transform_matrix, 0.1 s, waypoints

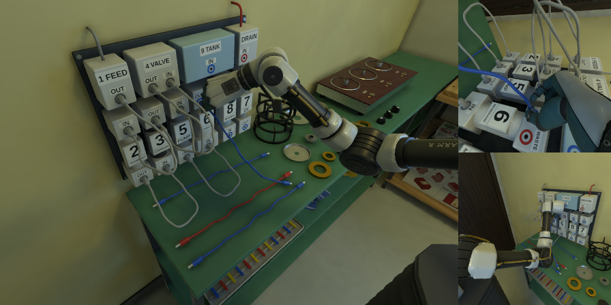R 643 -437 1086, 60 -42 -68, 58 82 0, 8, tips 16 31 124, 18 64 126, 6 45 63, -10 43 56, -22 41 51. Base. Camera 436 169 1481, 17 -72 -67, -97 -24 1
matrix: -0.554 0.576 0.601 0.643 0.389 0.817 -0.424 -0.437 -0.736 -0.001 -0.677 1.086; gripper: 0.008; thumb: 0.016 0.031 0.124; index: 0.018 0.064 0.126; middle: 0.006 0.045 0.063; ring: -0.010 0.043 0.056; little: -0.022 0.041 0.051
base: 0.000 0.000 0.000

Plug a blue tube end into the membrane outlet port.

matrix: -0.551 0.582 0.598 0.640 0.394 0.814 -0.428 -0.434 -0.735 0.000 -0.678 1.086; gripper: 0.009; thumb: 0.016 0.030 0.124; middle: 0.006 0.044 0.069; ring: -0.010 0.041 0.060; little: -0.022 0.040 0.054
